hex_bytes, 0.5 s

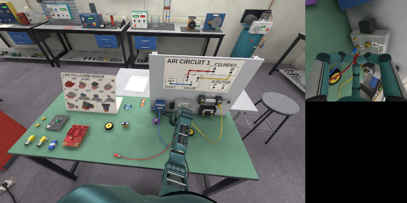R 182 672 518, 32 63 71, 72 -65 25, 10, tips 0 -16 137, 8 5 135, -12 7 137. Base. Head 41 46. Camera 772, 0 72 70, 100 0 0

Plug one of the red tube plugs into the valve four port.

8248078398128067F5FFF8007F380C80D80D80D7E6813825800800800800800
